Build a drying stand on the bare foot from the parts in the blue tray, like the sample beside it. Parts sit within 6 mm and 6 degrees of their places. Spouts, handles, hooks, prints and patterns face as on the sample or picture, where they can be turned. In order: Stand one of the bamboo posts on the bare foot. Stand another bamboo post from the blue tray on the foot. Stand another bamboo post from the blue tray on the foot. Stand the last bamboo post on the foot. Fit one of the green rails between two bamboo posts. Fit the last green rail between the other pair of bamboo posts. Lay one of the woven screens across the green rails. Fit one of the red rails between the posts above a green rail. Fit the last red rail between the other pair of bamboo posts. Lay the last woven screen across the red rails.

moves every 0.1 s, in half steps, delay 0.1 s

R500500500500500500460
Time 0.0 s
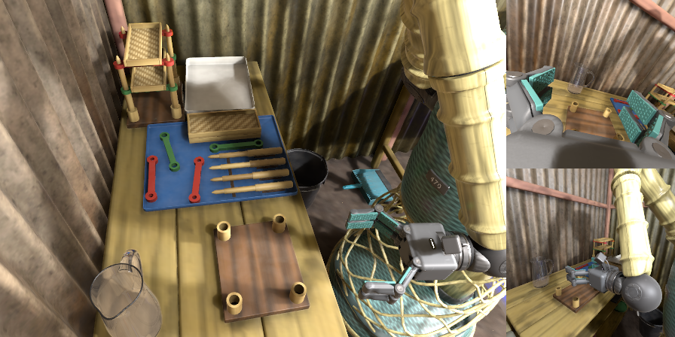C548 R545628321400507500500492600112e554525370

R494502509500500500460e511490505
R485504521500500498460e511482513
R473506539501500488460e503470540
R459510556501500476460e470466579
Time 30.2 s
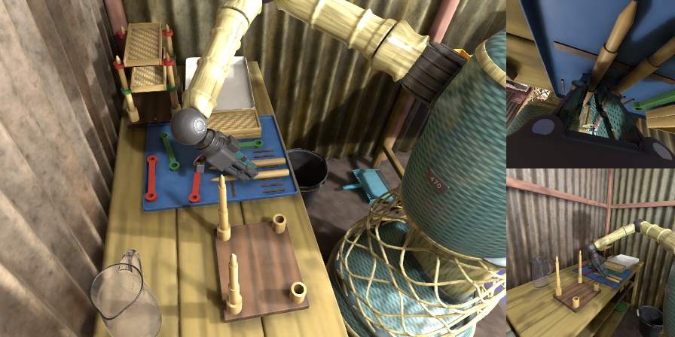C548 R502682413561578510484499599014e511590509

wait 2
R500484500
R500466498
R501442486499500504500
R502428472500500508500e505472495
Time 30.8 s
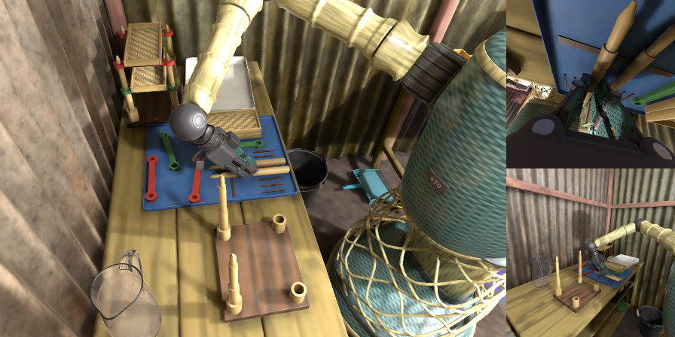C548 R502677413561579510484500599014e511589509

R504424448500502516500
R507428432499502524500
R510432428497502532500
R513438433498504536500
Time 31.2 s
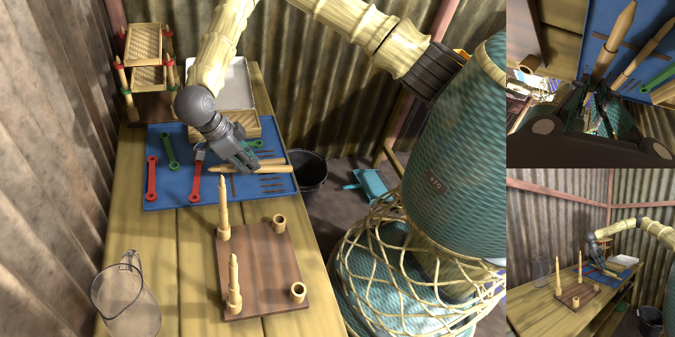C548 R503663403551585509485498599014e512580506

R516446438497504538500
R518450438496504538500e508448473
R522452439496502538500e507446469
R524454440498502536500e507440461
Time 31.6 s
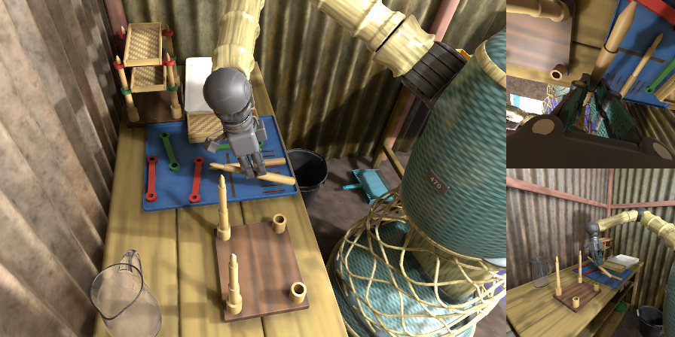C548 R506650388522597506489496599014e513567500

R526458438498504536500
R528460439496504538500
R530462439496504538500
R532466440498504536500
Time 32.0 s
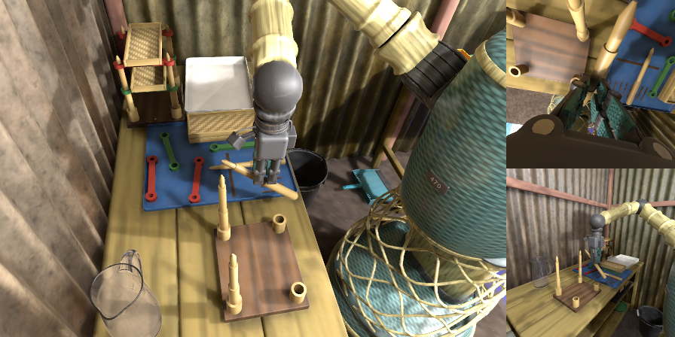C548 R512641375494600504492496600014e516553490

R533470438498502536500
R535472436497502538500e520430412
R537474437496502538500
R539480437496502538500
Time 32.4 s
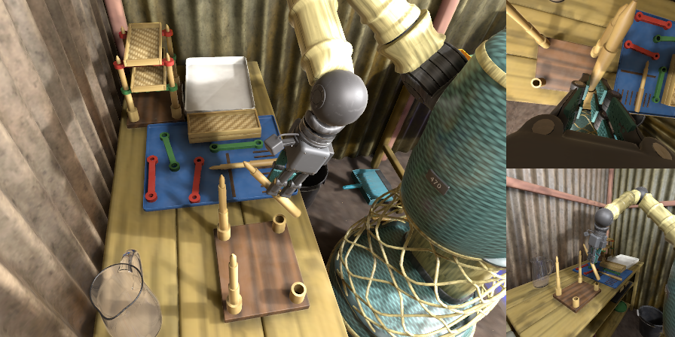C548 R518635363470595503496496600014e520537472

R539482437498504536500
R539484437497504538500
R539488437497502538500e546446367
R539494435498502536500e541462362
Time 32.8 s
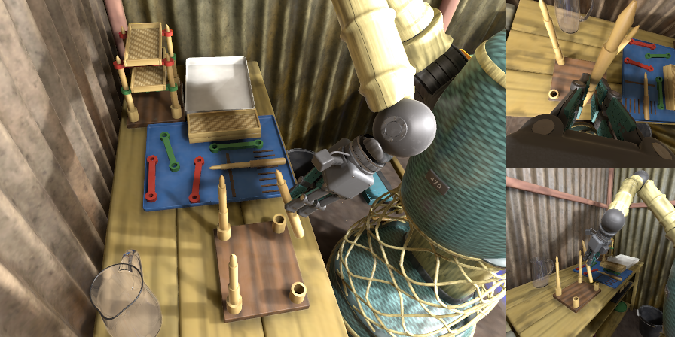C548 R527631348441581502500497600014e528522447

R538500424496504534500e533484352
R533508415497502532500e536494348
R521526425499502522500
R512540445500500510500
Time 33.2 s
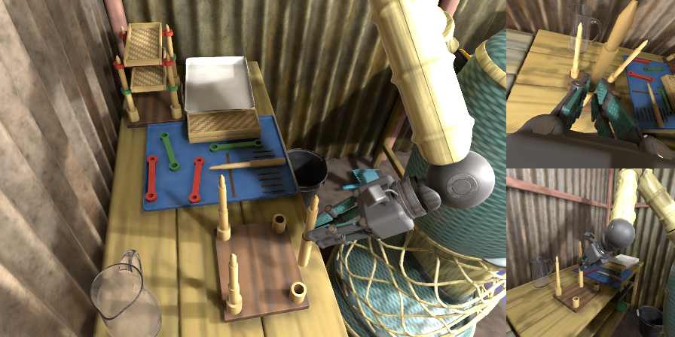C548 R534631334425566502502499600014e537517415

R502538472499500504500
R500530492
R500516500
hold
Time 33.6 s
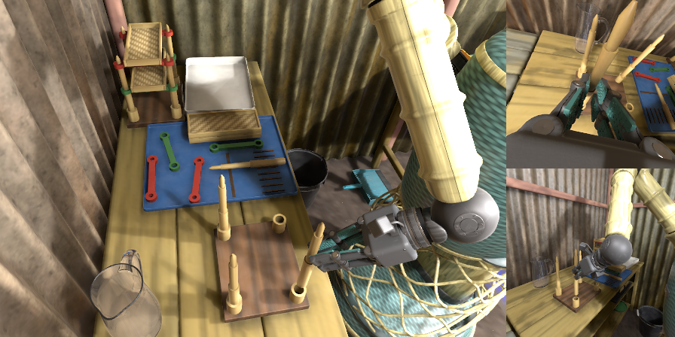C548 R535639326421561502503499600014e539520400

hold
hold
hold
R500510500
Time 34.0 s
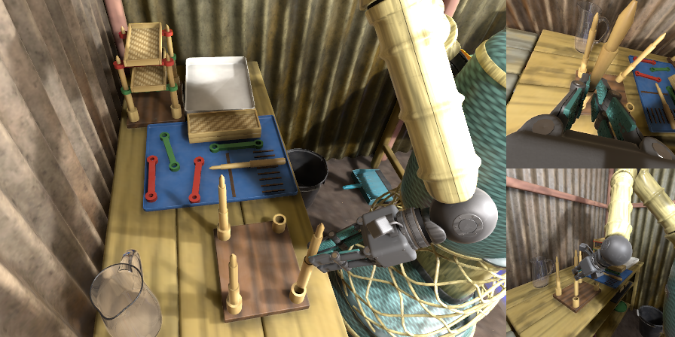C548 R535640326421562502502499600014e538520400

R498520502498500500500
R498528500
R498528500
R500524500
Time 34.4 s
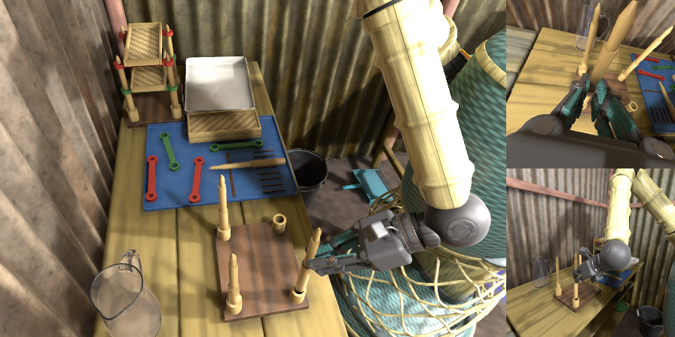C548 R535644326421562502502500600014e537522398

R500522500
R500518500
R500516500
hold
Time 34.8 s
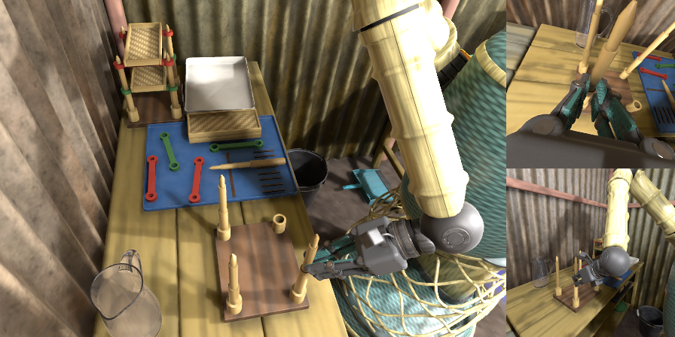C548 R535648326421562502502500600014e536525394

hold
R500502500
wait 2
R500510500
R500522500500500498500
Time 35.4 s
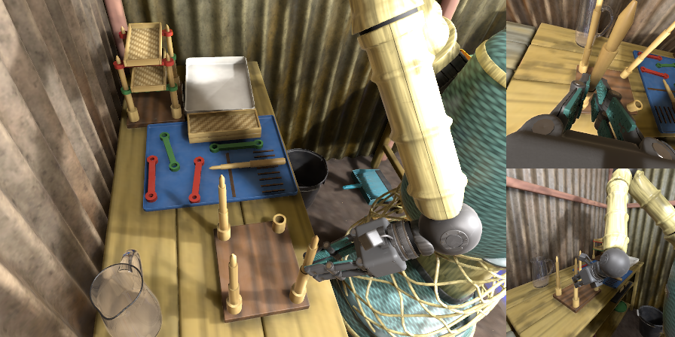C548 R535649326421562502502500600014e536525393

R498534500501500496500
R498538500499500494500
R500532500
R500522500
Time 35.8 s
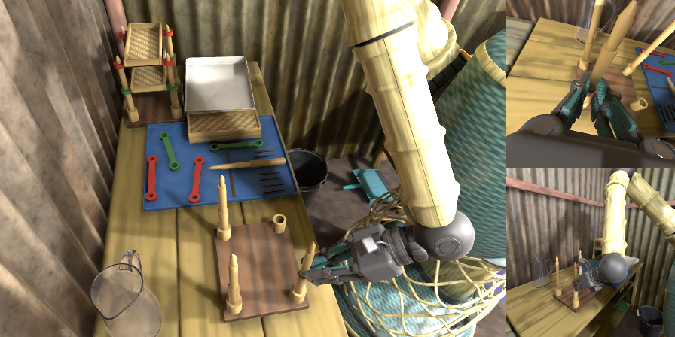C548 R535655326422563502503500600014e534529390

R500522500
hold
hold
R498514500501498494500
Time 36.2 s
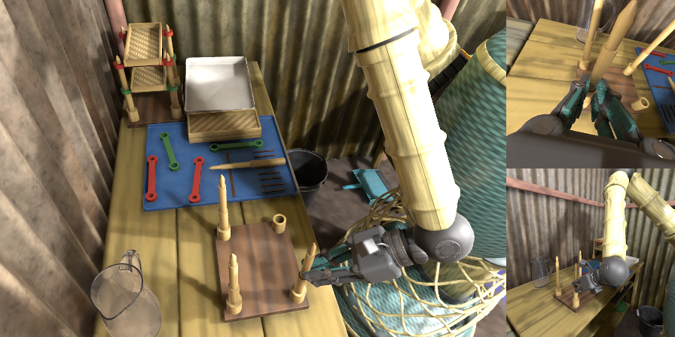C548 R535655326421561502503501600014e534529389

R498508500501498496500
R500504500
R500500500500500498514
R500498500
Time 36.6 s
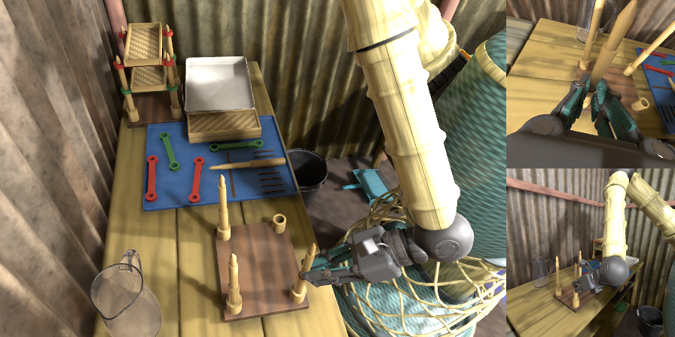C548 R535655326421561501502500600014e534529389

hold
hold
hold
hold
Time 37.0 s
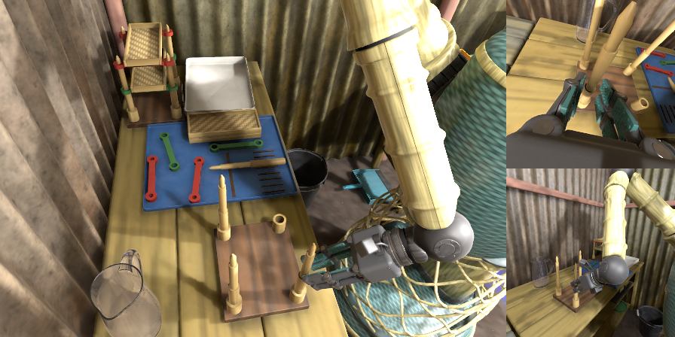C548 R535655326421562502502500600028e534529389

R513490499
R527480500
R542466505
R545460518500500498500
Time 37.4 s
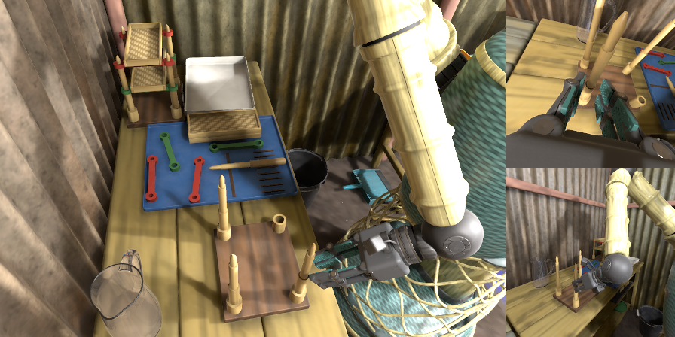C548 R539652326421562502502500600028e536527390

R515470551500500492500
R480490582500498482500
R459504591502498472500
R459508581503498468500
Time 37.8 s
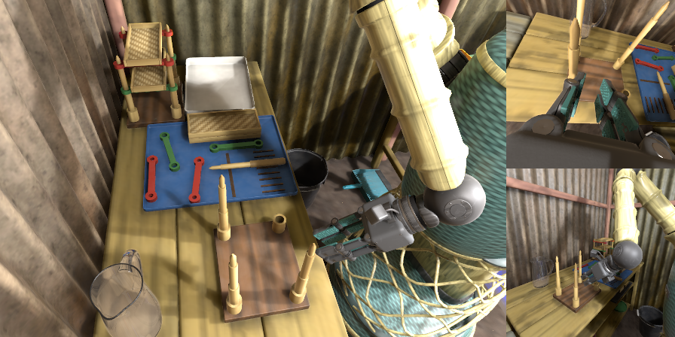C548 R540647339428569501501500600028e534523403

R464510570504498466500
R467512566502498464500
R465510566503498462500
R463510565503496462500
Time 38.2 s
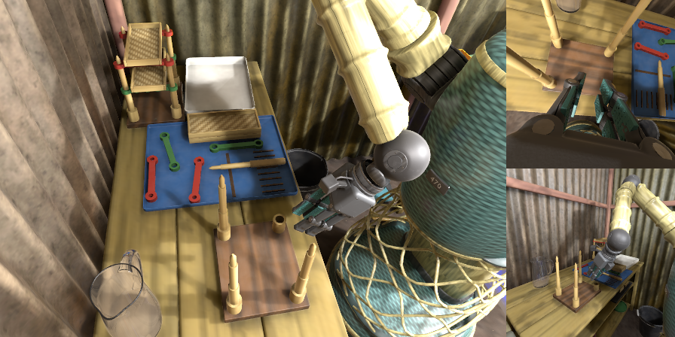C548 R532650354448585501499498600028e521529437

R463510563502496464500e471564645
R465512564504498464500e478568634
R465512564504498462500
R465508564504496464500
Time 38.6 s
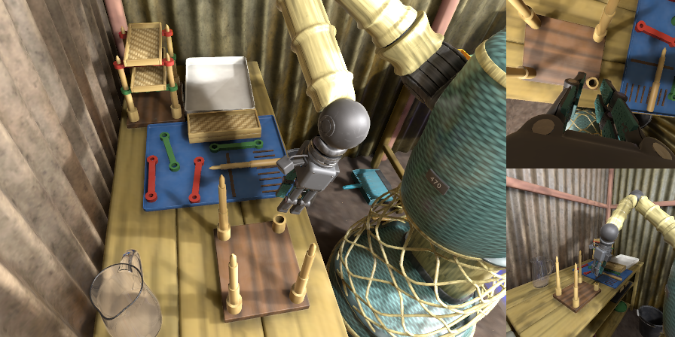C548 R524652368474597502495497600028e515542469

R465508564502496464500
R465510564502496464500
R465510564504496464500
R465510564504498464500
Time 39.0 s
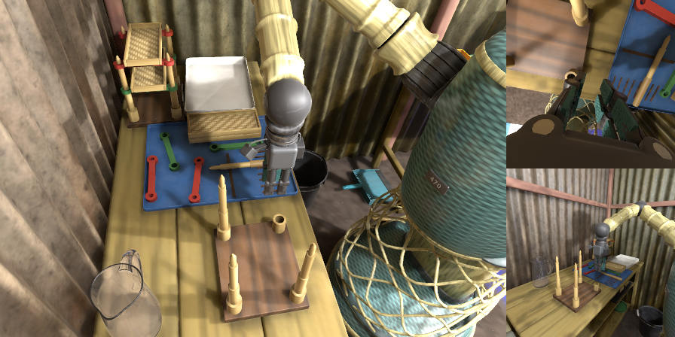C548 R517654382501600503491497600028e515556492

R465510564504498462500
R465510564504496462500e501558549
R466510562504496464500
R466512562504496464500
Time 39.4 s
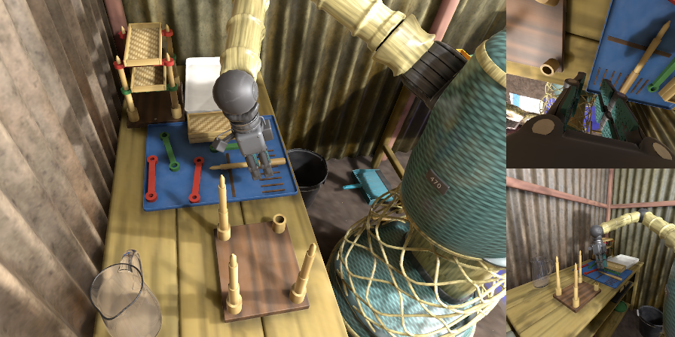C548 R509656396529595506488498599028e516569505

R467512566504496464500
R464514570504496464500
R460520577503496468500
R459530583502498474500
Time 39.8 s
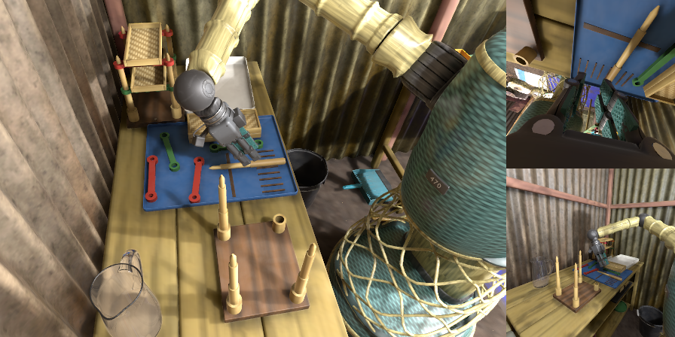C548 R501659411554584508485500599028e516578512

R472542568504498484500e505538524
R488550544504498493500
R501544521
R507530506
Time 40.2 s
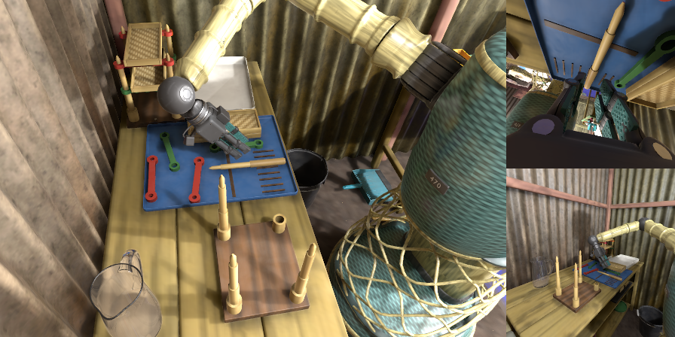C548 R496668424563577510484500599028e517586517

R506514499
hold
R500500498
hold
hold
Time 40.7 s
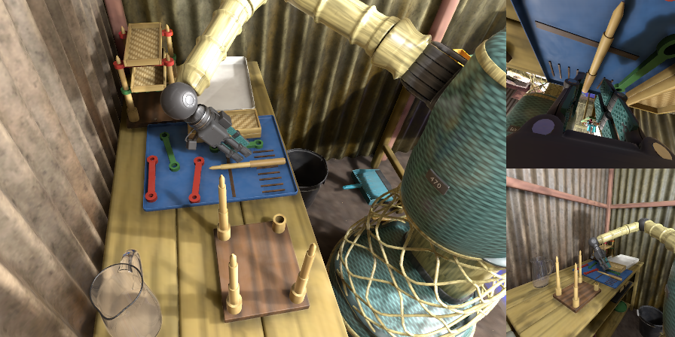C548 R497671424562578510484500599028e517587517

R504514499500500502500
R508528500
R512538501
R514540501
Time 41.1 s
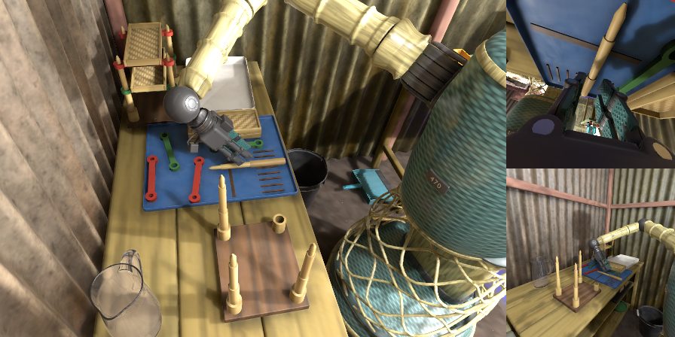C548 R498675424562578510484500599028e517588517

R512534501
R508522500
R504512499
hold
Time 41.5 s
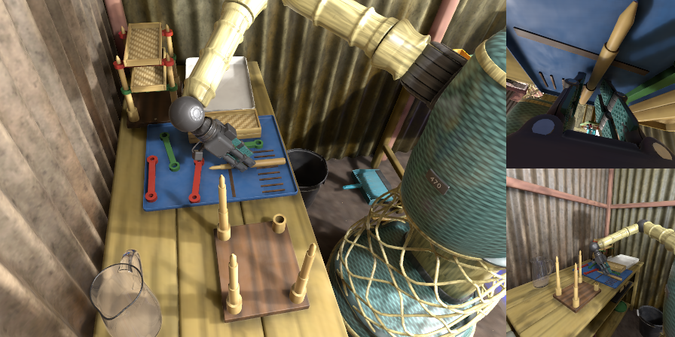C548 R500682424562578510484500599028e516590516

hold
R500500500502502502472
hold
R500498498500500500500
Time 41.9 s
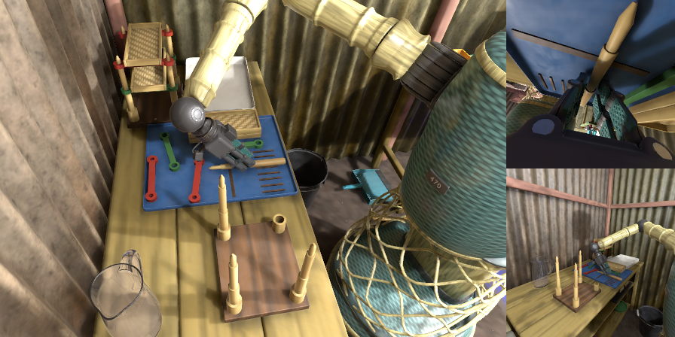C548 R500682424561578510485499599015e516590517

R500498498
hold
hold
R502484500
R501464496
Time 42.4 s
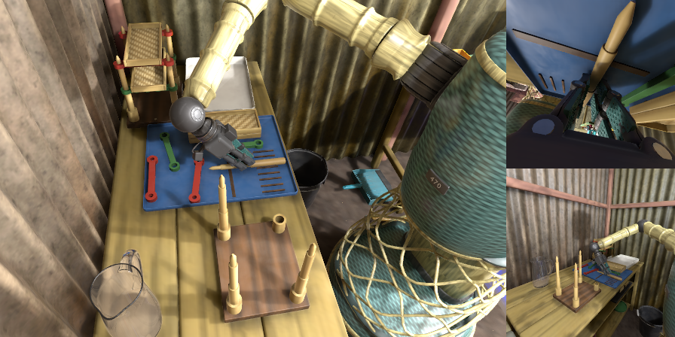C548 R500682424561578510485500599014e516590516

R500444482495496503500
R500434465490490506500e503482497
R501438451483484511500
R503448443477480513500
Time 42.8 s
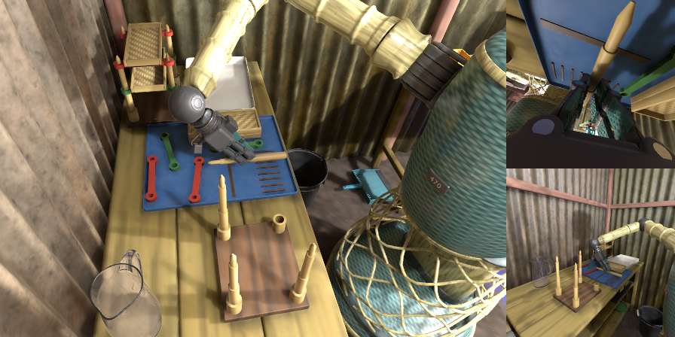C548 R500672421559580509481503598014e517587517

R506456446474478515500
R509462453474476517500
R510464457472476516500
R511464459472478516500
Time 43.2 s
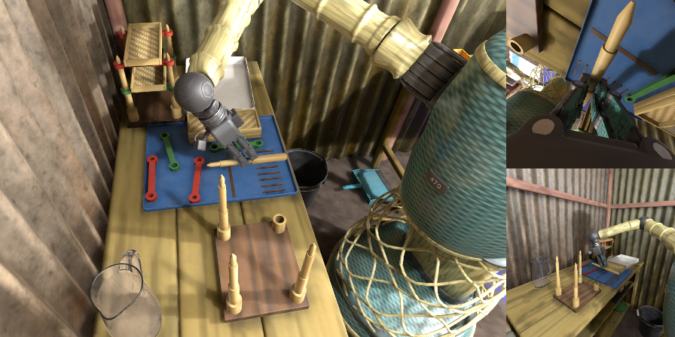C548 R501662409548587503464517592014e517583516

R513464462474478517500
R515466462474478515500
R514466464474478515500
R514466466474478517500
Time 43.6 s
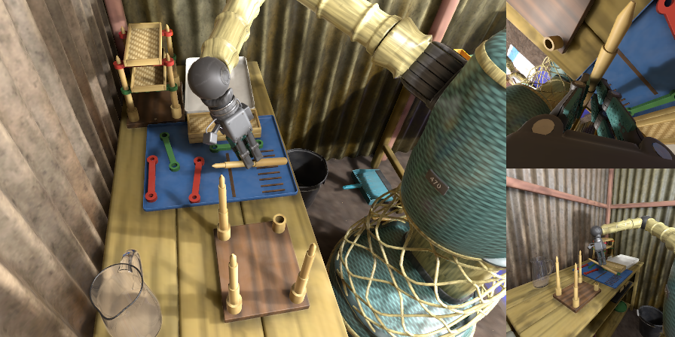C548 R504654401538592493446529579014e519582518

R515466469472476516500
R517468469472476516500
R519470471474478515500
R518472475474478515500
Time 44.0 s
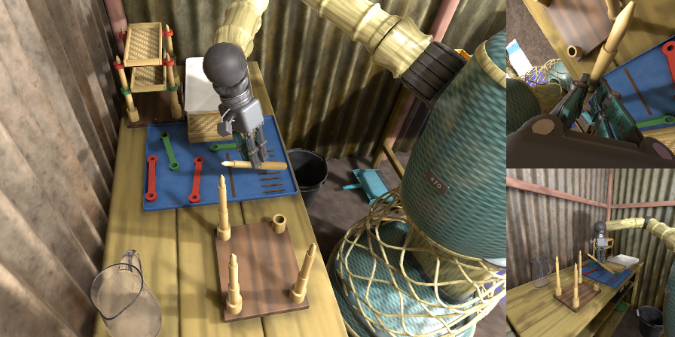C548 R507647394529594480429535562014e522583521

R517472477474476517500
R517472477474476517500
R519474480474478515500
R518476482472478514500
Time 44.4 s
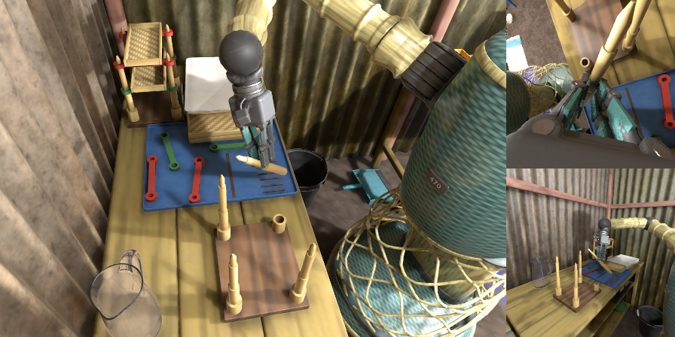C548 R511641389522592466416535541014e525585525

R518480484472476516500
R516480483474476517500
R516482485474476515500
R517482487474478515500
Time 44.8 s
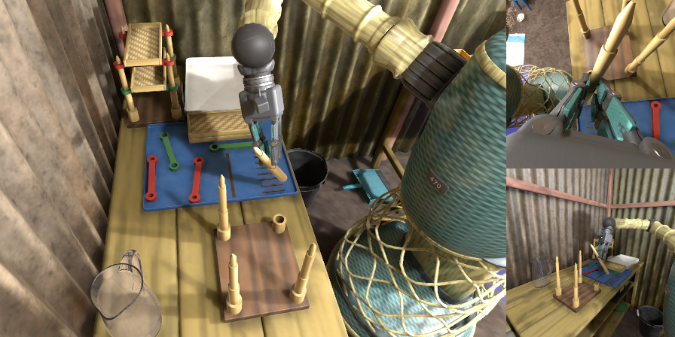C548 R515637385519586452407531519014e529589530

R517484489474478517500
R517488489474476517500
R515490489472476516500
R512492490472476514500
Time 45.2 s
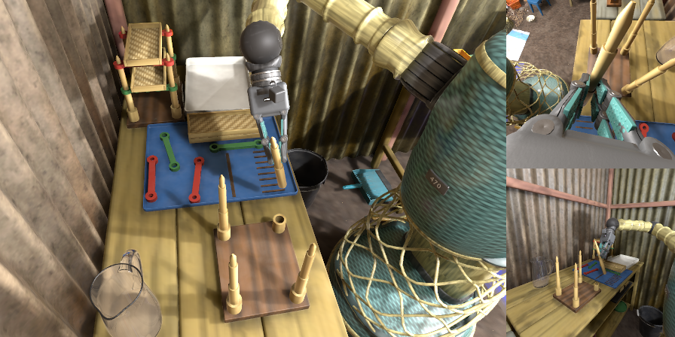C548 R518634383518579441402522500014e532594535

R511494488474478515500
R509500479474478515500
R505516470479482512500
R501532467486488509500
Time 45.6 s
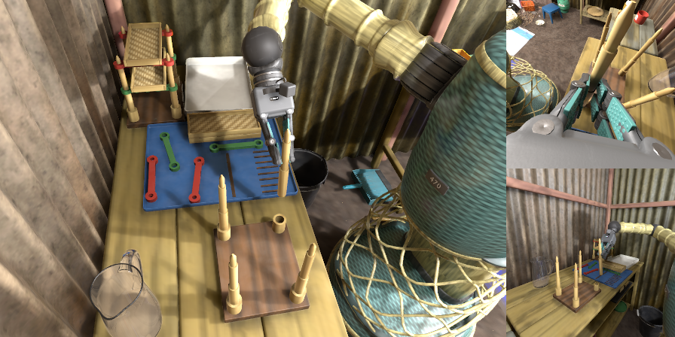C548 R520632380521567429403507477014e534599538

R501534478493494505500
R502526492
R500514500
R500506500
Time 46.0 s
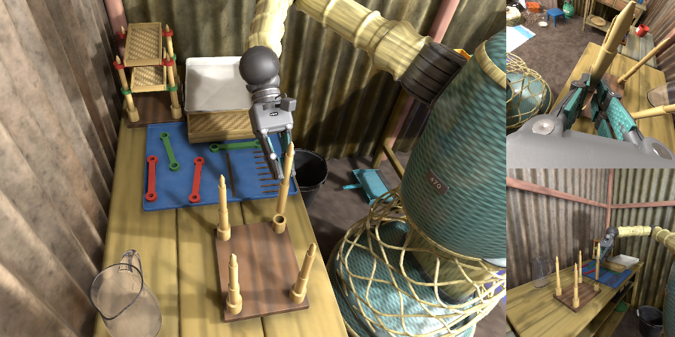C548 R521639375523563426404501471014e532601536

hold
hold
hold
R501510496
